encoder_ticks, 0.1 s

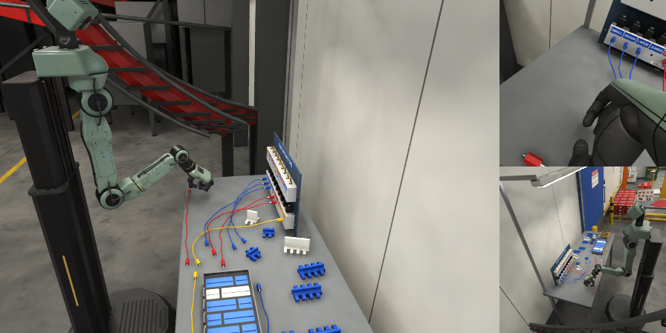R joints -21 -7 123 2 -85 29, 455 197 48, -16 29 -94, 98 -1 -17, 13, tips 22 34 129, 23 79 131, 8 53 90, -13 48 80. Torso joints 720. Base. Camera 387 -1327 885, 19 88 -43, 98 -21 1
1804,1969,3447,2073,1080,2382,13,22,34,129,23,79,131,8,53,90,-13,48,80,720,0,0,2048

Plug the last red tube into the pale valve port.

1782,1934,3466,2108,1097,2325,13,22,33,129,23,80,131,8,53,90,-13,49,79,720,0,0,2048
